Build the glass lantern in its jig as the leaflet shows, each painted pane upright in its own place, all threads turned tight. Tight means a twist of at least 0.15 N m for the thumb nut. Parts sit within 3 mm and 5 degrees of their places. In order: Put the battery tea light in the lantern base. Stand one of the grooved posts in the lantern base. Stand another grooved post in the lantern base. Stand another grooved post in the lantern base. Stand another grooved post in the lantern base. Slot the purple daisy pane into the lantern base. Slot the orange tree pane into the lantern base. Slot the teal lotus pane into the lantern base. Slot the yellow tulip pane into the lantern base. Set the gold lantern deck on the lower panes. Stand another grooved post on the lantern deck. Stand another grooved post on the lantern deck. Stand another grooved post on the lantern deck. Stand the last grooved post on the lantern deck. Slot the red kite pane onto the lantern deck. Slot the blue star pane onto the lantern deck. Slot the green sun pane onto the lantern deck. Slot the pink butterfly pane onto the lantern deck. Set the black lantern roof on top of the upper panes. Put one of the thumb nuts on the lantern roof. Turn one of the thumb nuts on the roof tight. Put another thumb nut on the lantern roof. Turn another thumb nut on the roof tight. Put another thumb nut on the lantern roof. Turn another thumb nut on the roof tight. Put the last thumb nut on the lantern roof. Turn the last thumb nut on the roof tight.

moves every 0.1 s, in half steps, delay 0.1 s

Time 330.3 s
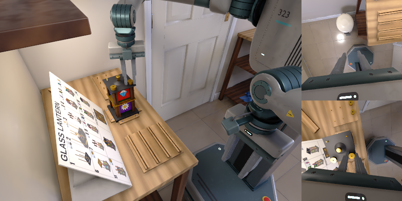C541 R478613407500600500599500512024e497536489 L556615312500600500450500586046e589543235

hold
R502500498500454500510e498494498
R502500498500408500508
R502500500500372500500
R504496500500360500500
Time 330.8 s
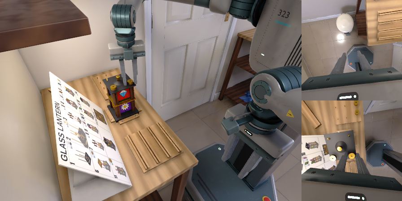C541 R478613407500600500591500541032e497536489 L556615312500600500450500586046e589543235

R504496500500358500500e498502498
R504498500500358500500
R502498500500358500500e498496498
R502498500500358500500
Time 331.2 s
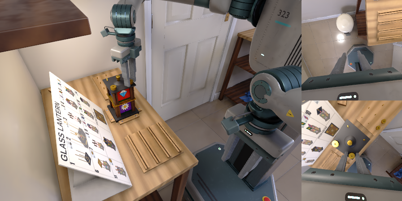C541 R478613407500600500532500595032e497536489 L556615312500600500450500586046e589543235

R502498500500358500500
R502498500500358500500e498500498
R502498500500356500500
R502498500500356500500
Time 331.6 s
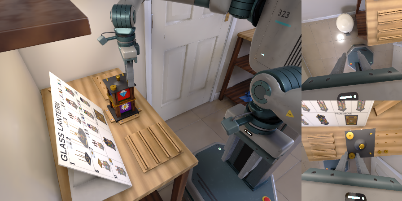C541 R478613407500600500452500588032e497536489 L556615312500600500450500586046e589543235

R502498498500358502500e498500498
R502498498500358502500
R502498498500358500500
R504498500500356500500e498496496
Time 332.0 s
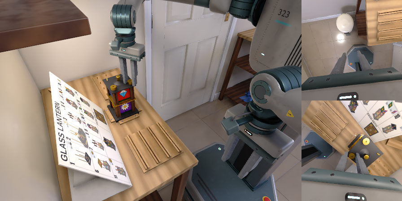C541 R478613407500600500403500524032e497536489 L556615312500600500450500586046e589543235

R502498500500356500500
R502496500500358500500
R502496500500358500500
R504498500500358500500e498498498
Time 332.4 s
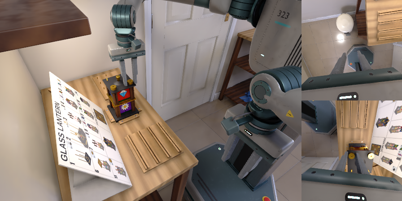C541 R478613407500600500417501444032e497536489 L556615312500600500450500586046e589543235

R504498500500358500500
R504498500500358502500
R502498498500358502500
R502498498500356500500e498498498
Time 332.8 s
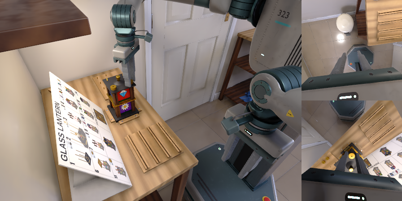C541 R478613407500600500485500401032e497536489 L556615312500600500450500586046e589543235

R502498500500356500500
R502498500500358500500
R502498500500358500500
R502498500500366500500e498500498
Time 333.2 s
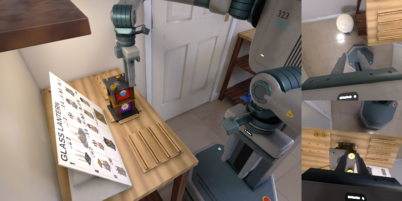C541 R478613407500600500563500422032e497536489 L556615312500600500450500586046e589543235

R502498500500402500500
hold
hold
hold
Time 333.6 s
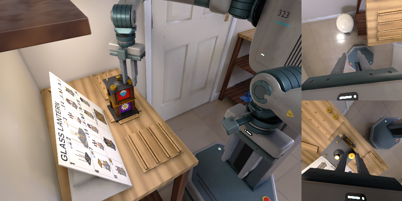C541 R478613407500600500593500464032e497536489 L556615312500600500450500586046e589543235

hold
hold
R504498498500546500482
R504498498500592500500
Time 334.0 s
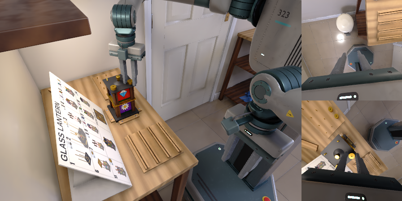C541 R478613407500600500591500459029e497536489 L556615312500600500450500586046e589543235

R502498500500626500500e498500498
R502498498500638500500
R502498498500642500500
R502498498500642500500e498500498
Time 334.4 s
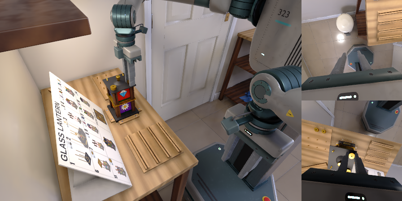C541 R478613407500600500539500408022e497536489 L556615312500600500450500586046e589543235

R502498498500642500500
R502498500500642500500e498496496
R502498500500644500500
R502498500500644500500
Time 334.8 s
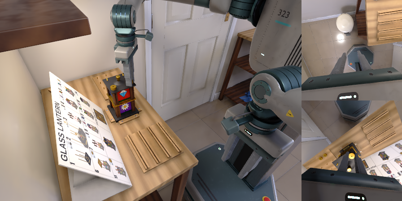C541 R478613407500600500468500405022e497536489 L556615312500600500450500586046e589543235

R502498500500642500500e498498496
R502498500500642500500
R502498500500642500500
R502498500500644500500
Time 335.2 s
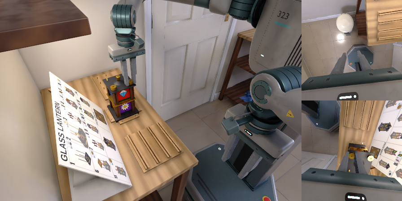C541 R478613407500600500405500469022e497536489 L556615312500600500450500586046e589544234

R502498500500644500500e497502494
R502498500500642500500
R504498500500642500500e497494492
R504498500500642500500
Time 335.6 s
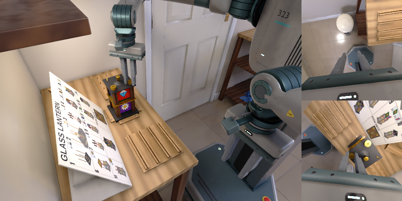C541 R478613407500600500413500549022e497536489 L556615312500600500450500586046e589543235

R504498500500642500500
R504498500500642500500
R504498498500644500500e497500494
R504498498500644500500
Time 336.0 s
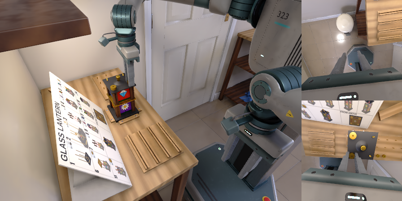C541 R478613407500600500477500597022e497536489 L556615312500600500450500586046e589543235

R504498498500644500500
R504498498500642500500
R504498498500642500500e498502500
R504498498498642500500
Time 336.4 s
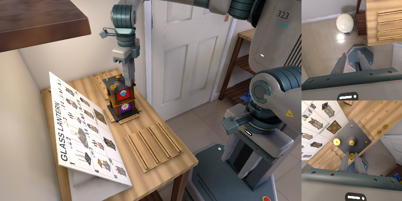C541 R478613407500600500557500582022e497537489 L556615312500600500450501586046e589543235

R504498498498642500500e498498496
R504498498498636500500
R502498498500598500500
hold
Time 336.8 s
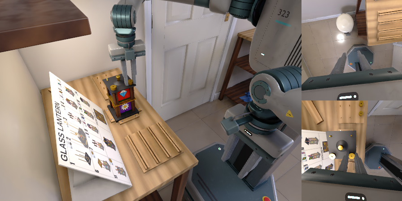C541 R478613407500600500596500527022e497536489 L556615312500600500450501586046e589543235

hold
hold
hold
hold
R504498498500456500510
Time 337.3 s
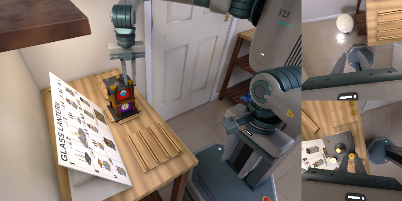C541 R478613407500600500599500513022e497536489 L556615312500600500450500586046e589543235

R504498498500414500500e498496498
R502498500500380500500
R502498500500370500500
R502500502500366500500
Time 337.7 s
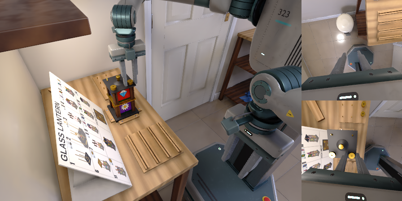C541 R478613407500600500582500557032e497536489 L556615312500600500450500586046e589543235

R502498500500366500500e498498496
R502498500500366500500
R502496498500366500500
R504496500500366500500
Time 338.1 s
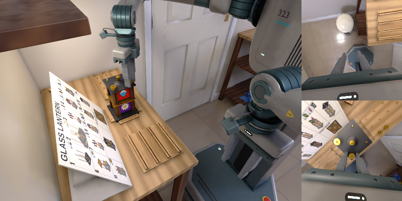C541 R478613407500600500528500596032e497536489 L556615312500600500450500586046e589543235

R504498500500366500500e498500498
R504500500500364500500
R502498500500364500500
R502498500500364500500e497496494 Le500504500
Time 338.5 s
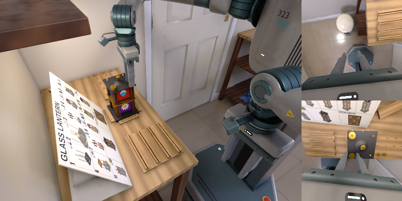C541 R478613407500600500444500583032e497537489 L556615312500600500450500586046e589543235

R502498500500366502500
R502498498500366502500
R502498498500374502500
R502498500500408500500
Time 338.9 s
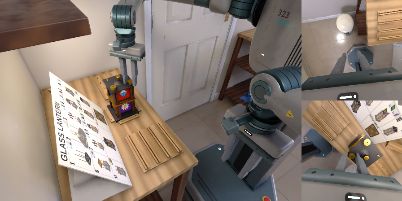C541 R478613407500600500402500519032e497536489 L556615312500600500450500586046e589543235

R502498500
hold
hold
hold
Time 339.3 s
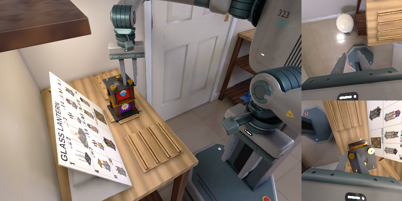C541 R478613407500600500401500489032e497537489 L556615312500600500450500586046e589543235

hold
R502498500500544500482e498494496
R502498500500586500500
R502496500500620500500
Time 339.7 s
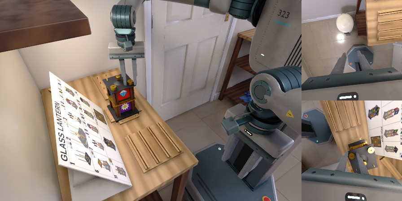C541 R478613407500600500400500509023e497536489 L556615312500600500450500586046e589544235

R502496500500630500500
R502496500500634500500e497496492
R502496498500630500500
R502496498500608500500
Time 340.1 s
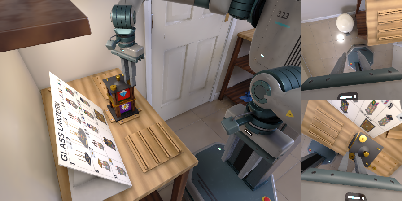C541 R478613407500600500433500574022e497536489 L556615312500600500450500586046e589544235

R502496498500580500500
R502498500500472500500
hold
hold
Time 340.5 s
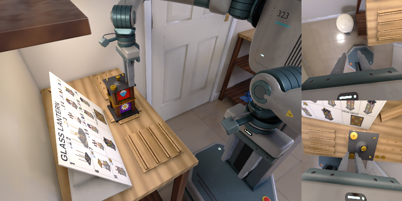C541 R478613407500600500444500583022e497536489 L556615312500600500450500586046e589544235

hold
hold
R504498500500514500500
R504498500500532500500
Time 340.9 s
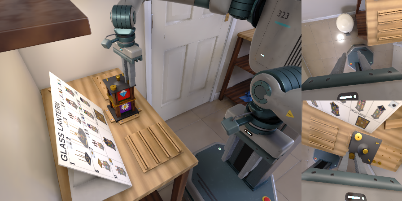C541 R478613407500600500437500578022e497537489 L556615312500600500450500586046e589544235

R504498500500546500500e498494496
R504498500500550500500
R502498500500536500500
R502498500500522500500
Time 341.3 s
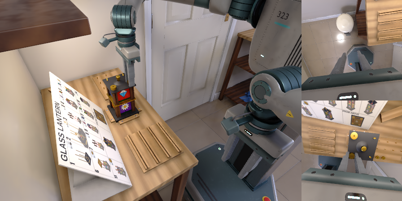C541 R478613407500600500456500590022e497536489 L556615312500600500450500586046e589544235

hold
hold
hold
R502498500500502500512
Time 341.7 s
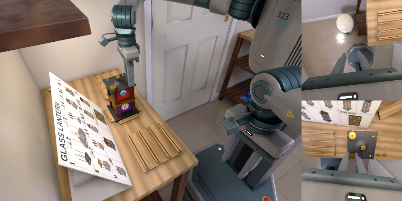C541 R478613407500600500460500592022e497536489 L556615312500600500450500586046e589544235

hold
hold
hold
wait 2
R504474498e498486498
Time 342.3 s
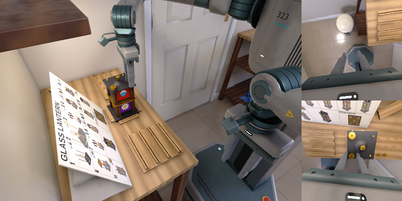C541 R478613407500600500461500592034e497536489 L556615312500600500450500586046e589544235

R502452502e500474498
R496434526
R486434553500498500500
R477450586500494500500
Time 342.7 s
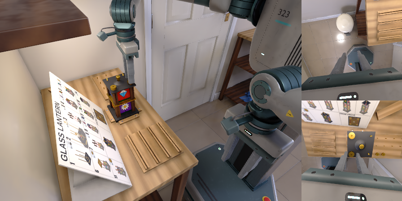C541 R478606409500600500461500592034e499532493 L556615312500600500450500586046e589543235

R467474612500492500500
R464504623502492500500
R464526625502492500500
R466550616502494500500
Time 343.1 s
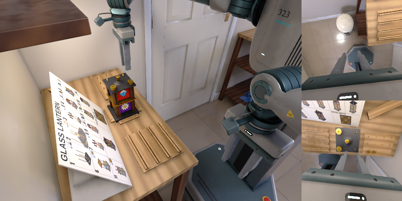C541 R472603427500600499457501590034e509534506 L556615312500600500450500586046e589543235

R469570606502494502500e548520550
R472584598502494502500
R474592596502494502500
R474594594500494500500
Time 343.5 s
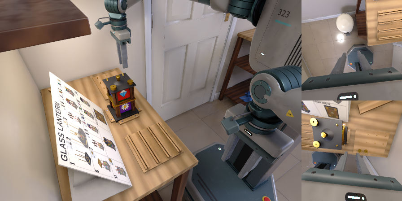C541 R467613443500600500454500589034e515537512 L556615312500600500450500586046e589543235

R474594594500494502500
R475590588
R477586578502496502500
R485578559502496502500
